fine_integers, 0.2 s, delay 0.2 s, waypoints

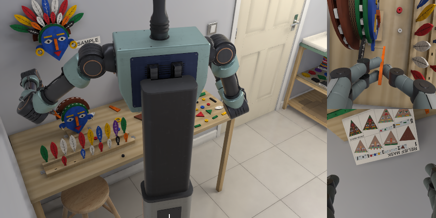R 527 -237 1225, 77 19 -60, -15 98 12, 126, tips 0 -75 146, 12 74 147, -12 74 147. L 455 492 1018, 13 -21 -97, -93 -36 -5, 0, tips 0 8 145, 12 -7 146, -12 -7 146. Base. Camera -938 203 1979, 79 -18 -58, -21 -98 1
52678,-23746,122534,-1053,22255,2140,12610,0,-7491,14558,1151,7367,14672,-1152,7368,14672,45452,49228,101825,24848,-17159,3468,0,0,795,14463,1152,-707,14617,-1152,-726,14606,0,0,0

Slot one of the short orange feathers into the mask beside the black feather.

52712,-23804,122509,-1015,22291,2219,12610,0,-7487,14559,1152,7360,14675,-1151,7360,14675,50297,48729,102629,24211,-16648,5456,0,0,-1166,13331,1151,898,13846,-1152,761,13848,12,-1,-5
